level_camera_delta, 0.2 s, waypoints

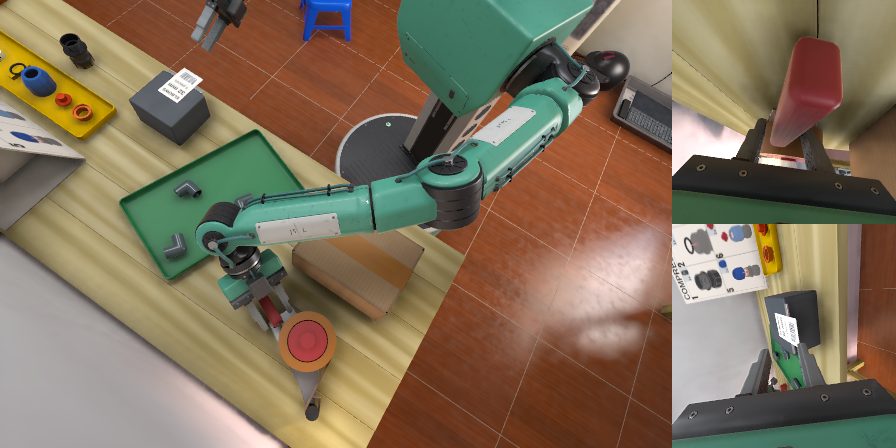R -222 639 675, -48 45 -75, 25 89 38, 34. L -33 735 96, 42 70 -58, 80 1 60, 45. Base. Camera 767, 11 92 36, 99 -12 0

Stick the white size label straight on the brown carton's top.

R497511493500500500500 L501484500 B500500500
